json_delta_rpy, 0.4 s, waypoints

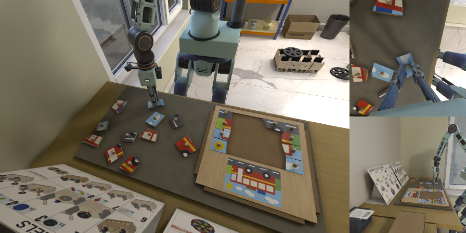R 374 -139 43, 1 1 -100, -95 -33 -1, 21. Base. Camera 825 151 576, -57 -25 -78, -32 94 -7

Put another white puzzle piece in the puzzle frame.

{"arm": {"position": {"x": 0.0, "y": 0.0, "z": 0.1}, "grip": 0.00}}
